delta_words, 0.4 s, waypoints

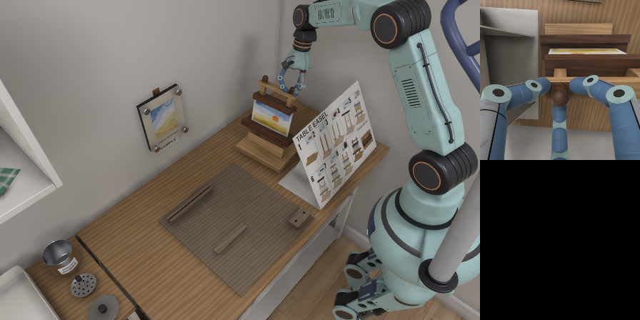R 170 779 1054, -13 98 -18, -38 12 92, 27, tips 0 -21 146, 18 11 146, -19 10 146. Base. Camera 1862, -1 73 68, 100 2 0

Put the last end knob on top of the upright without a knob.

R left 3 up 35 away 10 tipaway 1 open 18t500489500i510506501m490506500 B500500500
